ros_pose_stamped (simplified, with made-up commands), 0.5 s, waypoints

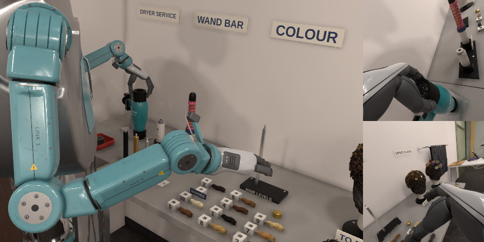R 478 -265 1037, 48 69 -55, 83 -55 4, 96, tips 15 -12 123, 21 106 124, 4 106 125. L 370 541 965, 0 0 -100, -100 9 0, 51, tips 16 -13 125, 21 -78 125, 4 -80 125. Base. Camera 98 -969 1447, 28 89 -36, 96 -28 5
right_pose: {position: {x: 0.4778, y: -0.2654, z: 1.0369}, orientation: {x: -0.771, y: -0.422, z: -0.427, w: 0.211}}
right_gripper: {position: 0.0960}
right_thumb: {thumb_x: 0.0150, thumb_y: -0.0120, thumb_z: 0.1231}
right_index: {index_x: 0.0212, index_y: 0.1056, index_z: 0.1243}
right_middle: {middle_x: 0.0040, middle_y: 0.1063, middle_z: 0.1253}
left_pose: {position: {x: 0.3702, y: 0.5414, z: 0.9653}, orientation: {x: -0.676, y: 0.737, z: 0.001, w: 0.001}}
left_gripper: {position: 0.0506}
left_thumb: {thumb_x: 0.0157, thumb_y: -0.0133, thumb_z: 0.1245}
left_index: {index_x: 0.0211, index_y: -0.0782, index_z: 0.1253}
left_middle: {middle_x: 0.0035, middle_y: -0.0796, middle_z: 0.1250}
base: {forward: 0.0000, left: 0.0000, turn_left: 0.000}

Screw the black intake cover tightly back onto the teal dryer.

right_pose: {position: {x: 0.4780, y: -0.2651, z: 1.0368}, orientation: {x: -0.771, y: -0.422, z: -0.427, w: 0.211}}
left_pose: {position: {x: 0.3685, y: 0.5452, z: 0.9654}, orientation: {x: -0.241, y: 0.971, z: 0.000, w: -0.001}}
left_gripper: {position: 0.0358}
left_thumb: {thumb_x: 0.0161, thumb_y: -0.0468, thumb_z: 0.1161}
left_index: {index_x: 0.0207, index_y: -0.0584, index_z: 0.1213}
left_middle: {middle_x: 0.0040, middle_y: -0.0674, middle_z: 0.1222}
base: {forward: -0.0001, left: 0.0000, turn_left: 0.000}
